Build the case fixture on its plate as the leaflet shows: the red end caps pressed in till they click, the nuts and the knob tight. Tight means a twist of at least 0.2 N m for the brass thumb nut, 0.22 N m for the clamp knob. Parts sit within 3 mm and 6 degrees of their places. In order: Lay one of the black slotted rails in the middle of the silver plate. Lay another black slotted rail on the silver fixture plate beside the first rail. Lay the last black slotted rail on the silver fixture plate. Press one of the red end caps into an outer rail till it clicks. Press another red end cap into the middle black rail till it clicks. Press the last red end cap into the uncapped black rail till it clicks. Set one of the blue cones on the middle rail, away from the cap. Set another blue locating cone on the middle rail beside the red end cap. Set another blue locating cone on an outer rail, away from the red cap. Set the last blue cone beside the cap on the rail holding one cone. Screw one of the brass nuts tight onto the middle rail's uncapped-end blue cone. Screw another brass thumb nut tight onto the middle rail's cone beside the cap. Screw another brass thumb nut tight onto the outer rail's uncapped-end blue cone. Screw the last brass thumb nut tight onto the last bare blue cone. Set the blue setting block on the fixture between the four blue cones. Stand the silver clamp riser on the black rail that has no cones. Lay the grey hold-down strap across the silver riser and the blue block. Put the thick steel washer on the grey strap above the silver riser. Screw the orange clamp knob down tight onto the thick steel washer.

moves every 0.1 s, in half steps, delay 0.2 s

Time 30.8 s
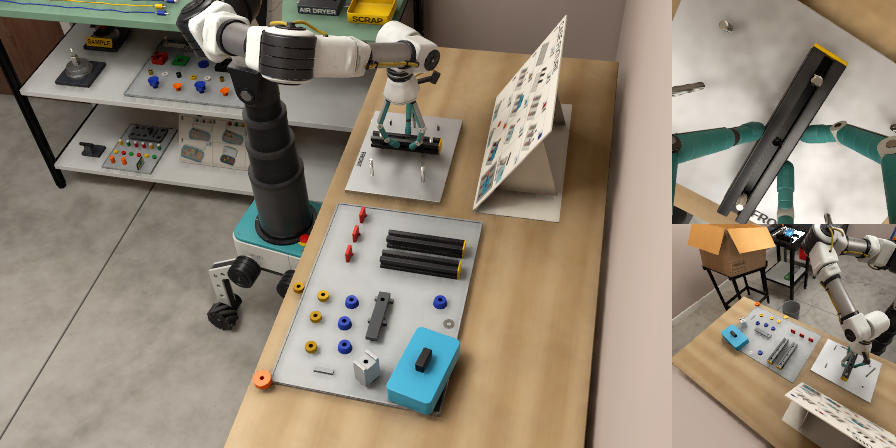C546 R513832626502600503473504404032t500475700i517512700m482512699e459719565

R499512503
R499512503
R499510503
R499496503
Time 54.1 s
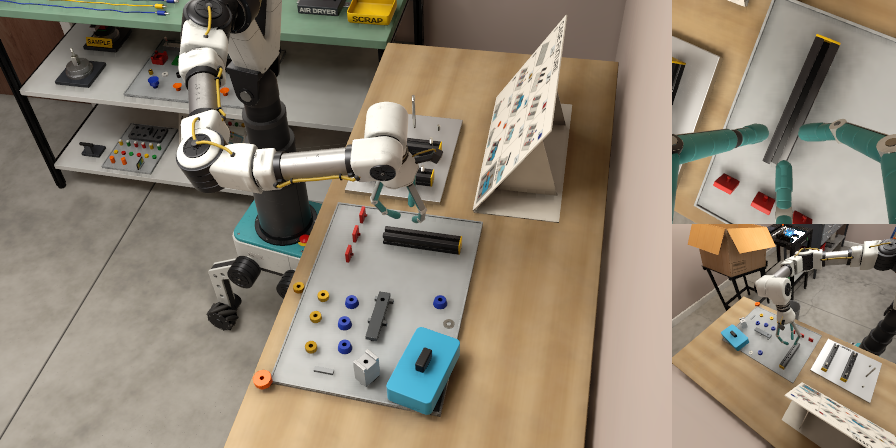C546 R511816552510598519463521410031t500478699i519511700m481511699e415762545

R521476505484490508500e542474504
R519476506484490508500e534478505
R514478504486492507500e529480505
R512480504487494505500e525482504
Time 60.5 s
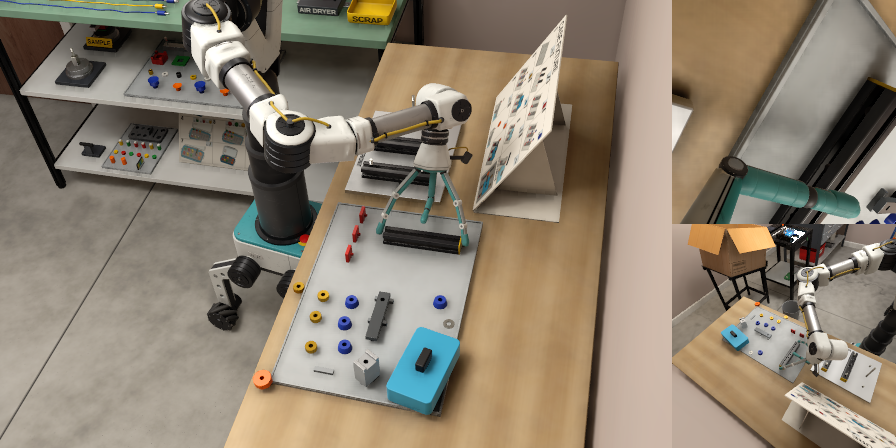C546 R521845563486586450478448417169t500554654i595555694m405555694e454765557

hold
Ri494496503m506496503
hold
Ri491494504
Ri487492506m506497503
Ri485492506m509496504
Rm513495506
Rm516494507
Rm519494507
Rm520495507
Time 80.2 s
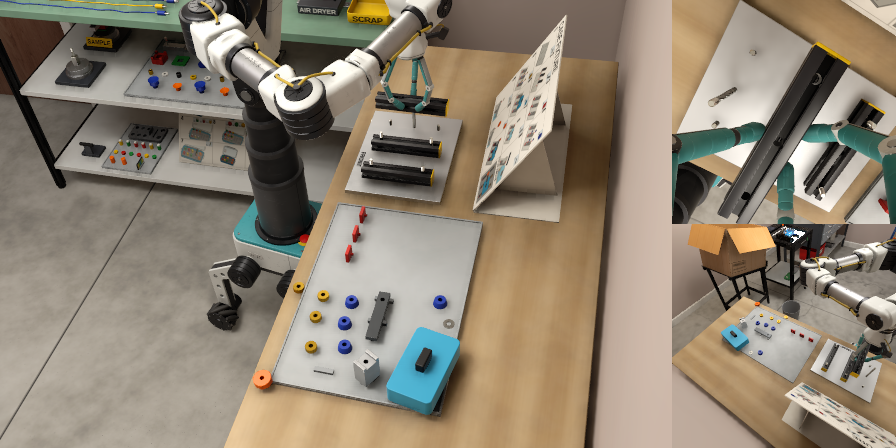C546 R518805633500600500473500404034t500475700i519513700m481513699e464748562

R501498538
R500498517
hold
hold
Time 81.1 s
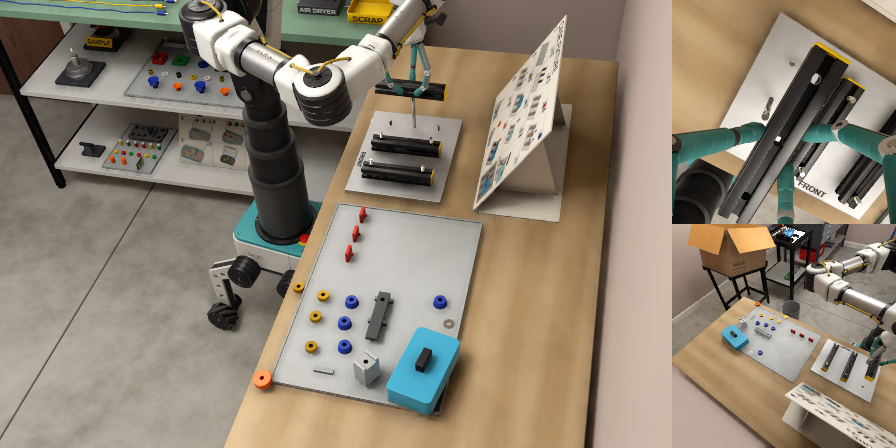C546 R518805644500600501473501404034t500475700i519513700m481513699e472747569

R501504515505500496500
R501504515505500496500
R500504513505500496500
R502506512503500497500
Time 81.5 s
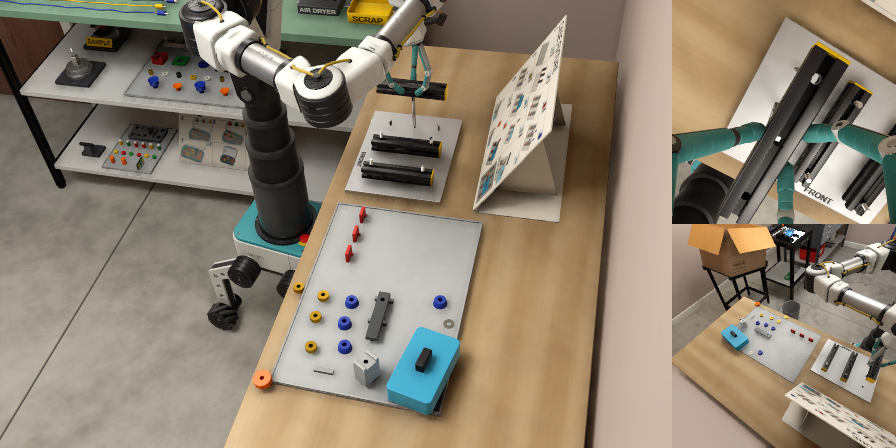C546 R519807646502600503472503404034t500475700i519513700m481513699e473749570

R501508508
R500510506501500497500
R499510504
R499510503
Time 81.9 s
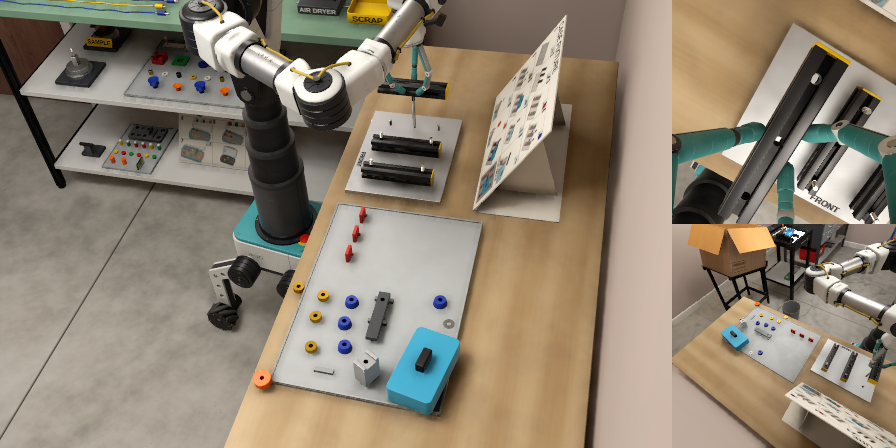C546 R519808648504600505473506404034t500475700i519513700m481513699e472750569

R499512503
R499512503
R499510503
R499510503
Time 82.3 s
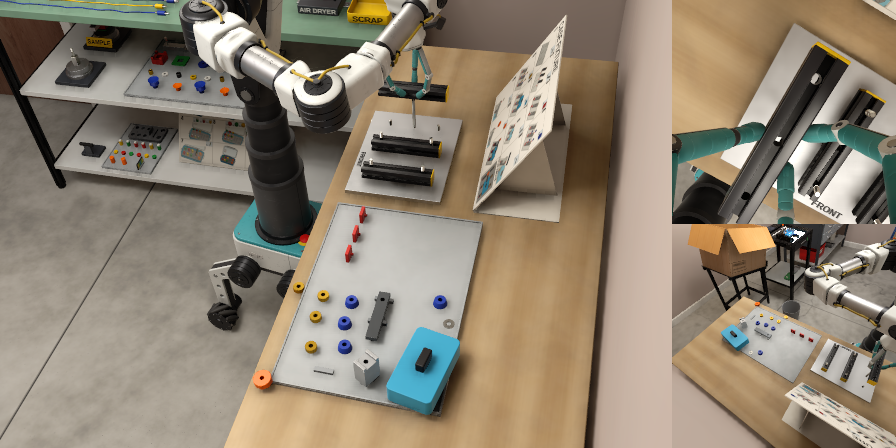C546 R519810648504600506472507404034t500475700i519513700m481513699e472751569

R499510504
R499512504
R499512504
R499512503
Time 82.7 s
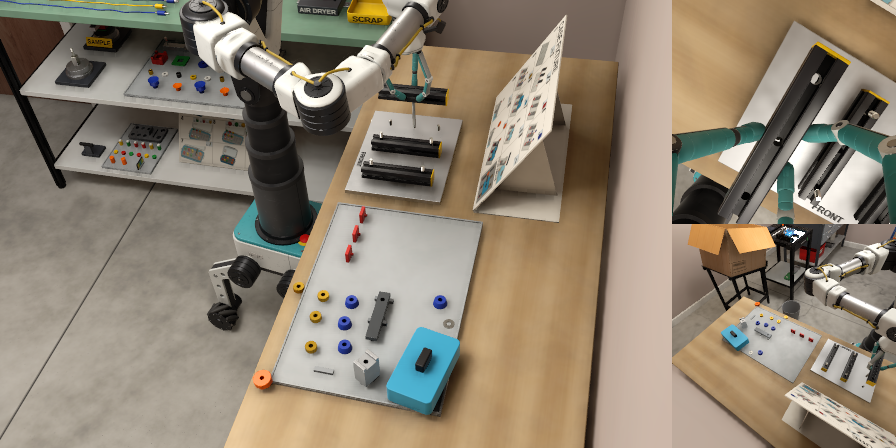C546 R519813648504600506473507404034t500475700i519513700m481513699e472753569

R499510503
R499510503
R499510503
R499512503
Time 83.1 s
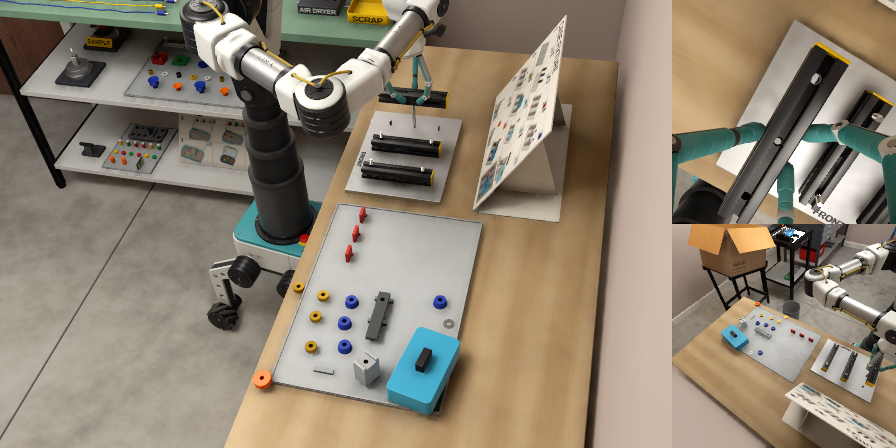C546 R519815648504600506472507404034t500475700i519513700m481513699e471754569

R499512503
R499512503
R499510503
R499510503
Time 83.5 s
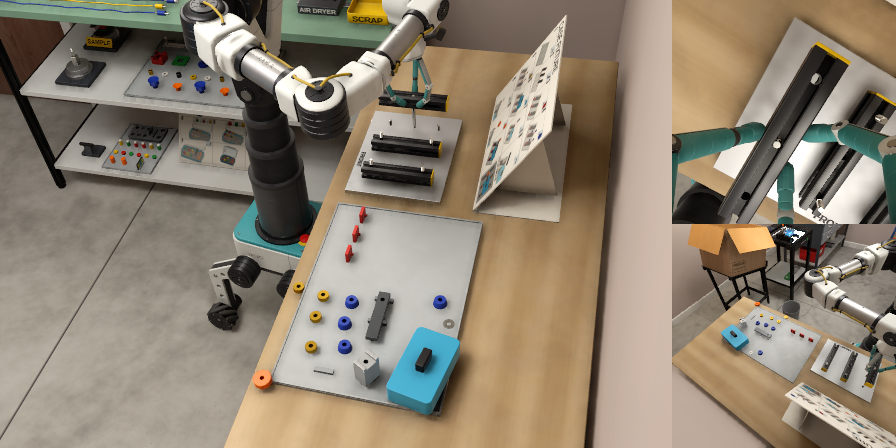C546 R519818648504600506473507404034t500475700i519513700m481513699e471755569

R499510503
R499512503
R499512503
R499512503
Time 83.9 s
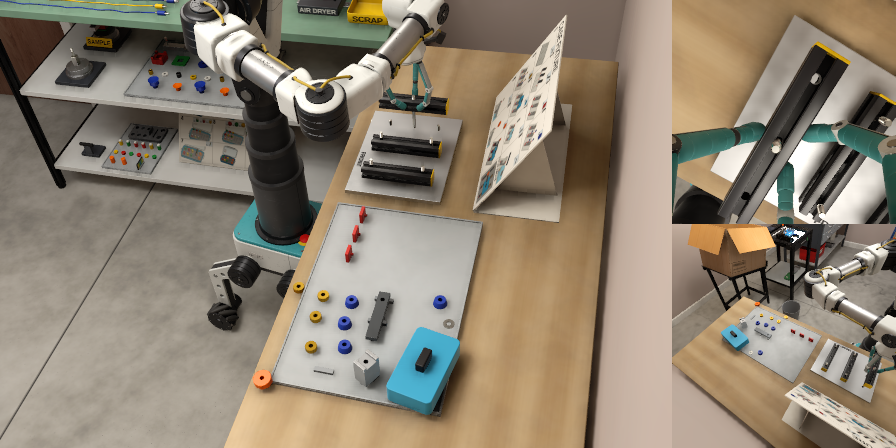C546 R519820648504600506473507404034t500475700i519513700m481513699e471757569

R499510503
R499510503
R499510503
R499512503
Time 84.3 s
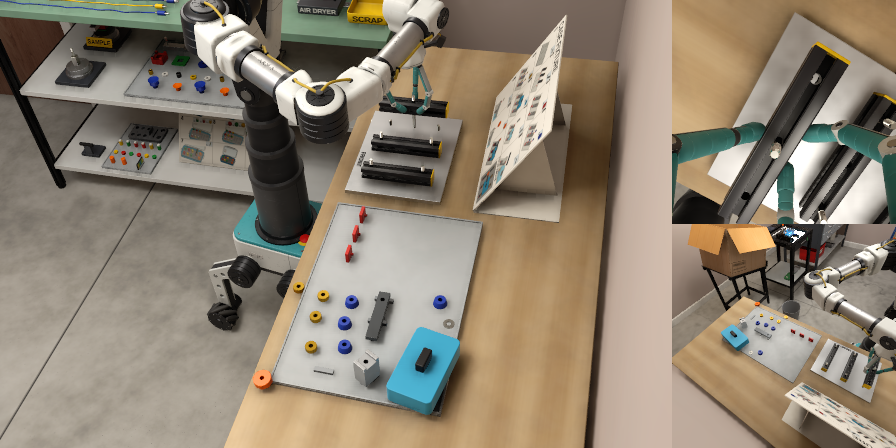C546 R519823648504600506473507404034t500475700i519513700m481513699e471758569

R499512503
R499512503
R499512503
R499512503
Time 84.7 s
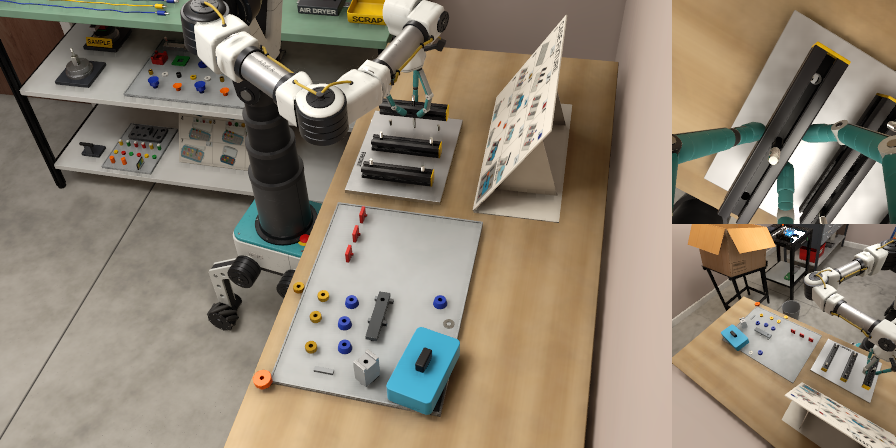C546 R519825648504600506473507404034t500475700i519513700m481513699e471759569

R499510503
R499510503
R499510503
R499512503
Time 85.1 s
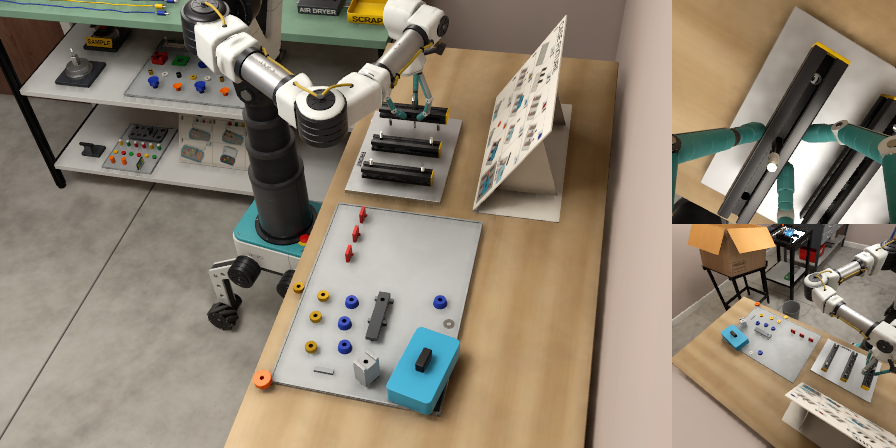C546 R519828648504600506473507404034t500475700i519513700m481513699e470760569

R499512503
R499512503
R499510503
R499510503
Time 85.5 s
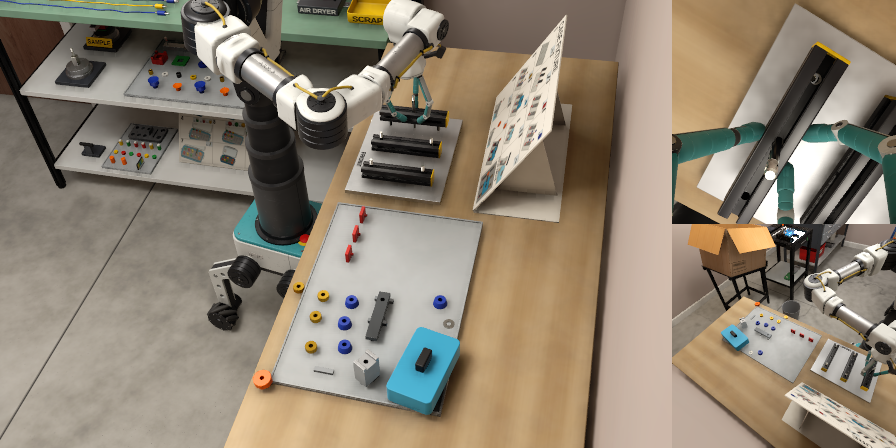C546 R519830648504600506473507404034t500475700i519513700m481513699e470762569

R499512503
R499512503
R499512503
R499510503
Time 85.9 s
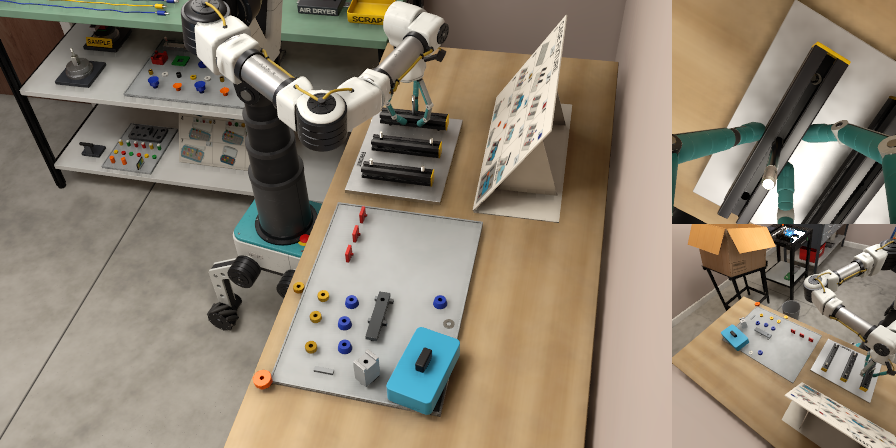C546 R519833648504600506473507404034t500475700i519513700m481513699e470763569

R499510503
R499510503
hold
R499498503
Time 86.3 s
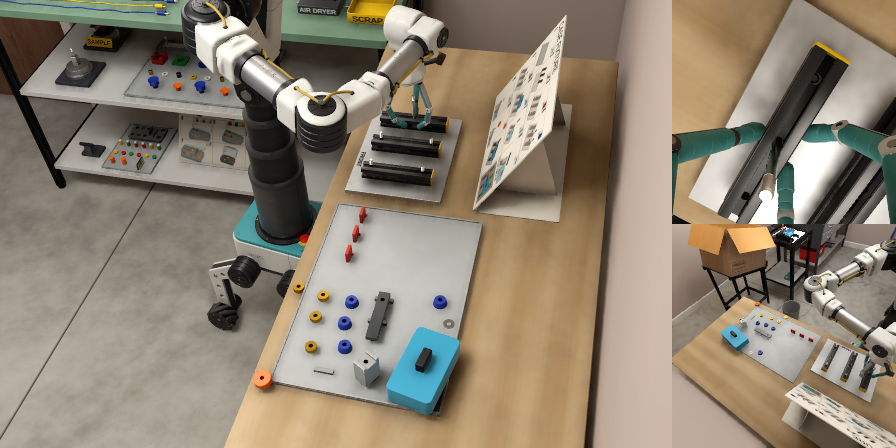C546 R519835648504600506473507404034t500475700i519513700m481513699e470764569

hold
hold
hold
hold
hold
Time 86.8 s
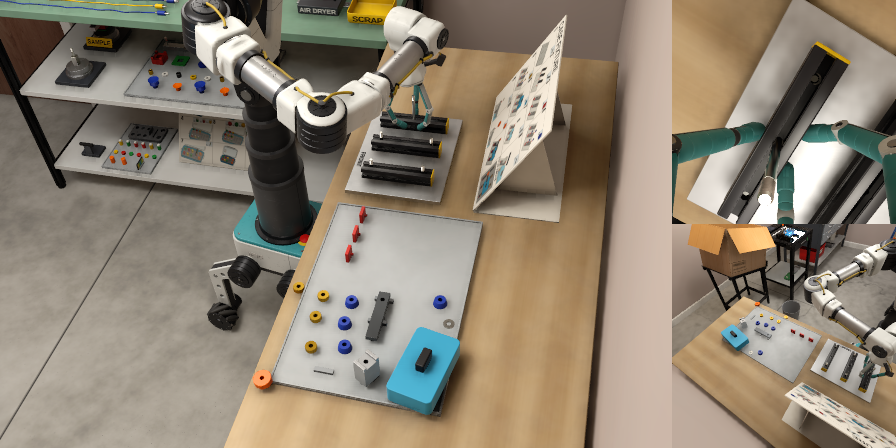C546 R519835648504600506473507404034t500475700i519513700m482513698e470764569

Rt500503499i501499500m499498501
Rt500501500i500499500m500499501
Rt500501500i499500500m501500500
Rt500501500i501500500m500500499
Rt500500499m499500499
Rt500499500i502501500m497501500
Rt500497500i503501500m496501500
Rt500492500i509504500m491504501
Rt500494499i508503500m492503501
